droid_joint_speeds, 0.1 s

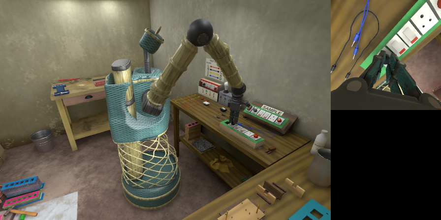R joints 155 22 11 122 -38 -42 70, 613 -247 828, 0 0 -100, -63 -78 0, 13. Torso joints 426. Base. Camera 87 -1261 1444, 5 89 -44, 100 -8 -4

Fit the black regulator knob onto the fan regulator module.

[-0.07, -0.02, -0.02, 0.00, -0.03, 0.08, 0.01, 0.88, -0.010, 0.000, 0.000, 0.00]
